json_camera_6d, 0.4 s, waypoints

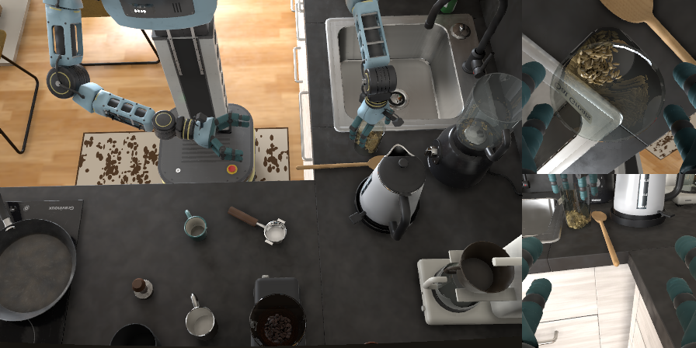R -55 -101 1420, 99 17 0, -15 90 -42, 96, tips 19 -56 131, 19 56 131, -19 56 131, -19 -56 132. L 314 -131 1443, 8 47 88, -73 63 -27, 92, tips 19 54 131, 19 -54 131, -19 -54 131, -19 54 131. Camera 1360, -3 -43 -90
{"right": {"position": [-0.055, -0.101, 1.420], "rotation": [0.072, -0.412, -0.908, -0.149, 0.896, -0.418], "gripper": 0.096, "thumb": [0.019, -0.056, 0.131], "index": [0.019, 0.056, 0.131], "middle": [-0.019, 0.056, 0.131], "ring": [-0.019, -0.056, 0.132]}, "left": {"position": [0.314, -0.131, 1.443], "rotation": [0.681, 0.621, -0.389, -0.729, 0.629, -0.271], "gripper": 0.092, "thumb": [0.019, 0.054, 0.131], "index": [0.019, -0.054, 0.131], "middle": [-0.019, -0.054, 0.131], "ring": [-0.019, 0.054, 0.131]}}

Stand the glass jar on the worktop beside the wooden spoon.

{"right": {"position": [-0.054, -0.101, 1.420], "rotation": [0.072, -0.412, -0.909, -0.149, 0.896, -0.418], "gripper": 0.096, "thumb": [0.019, -0.056, 0.131], "index": [0.019, 0.056, 0.131], "middle": [-0.019, 0.056, 0.131], "ring": [-0.019, -0.057, 0.132]}, "left": {"position": [0.312, -0.152, 1.400], "rotation": [0.681, 0.621, -0.389, -0.729, 0.629, -0.271], "gripper": 0.092, "thumb": [0.019, 0.054, 0.131], "index": [0.019, -0.055, 0.131], "middle": [-0.019, -0.055, 0.131], "ring": [-0.019, 0.055, 0.132]}}
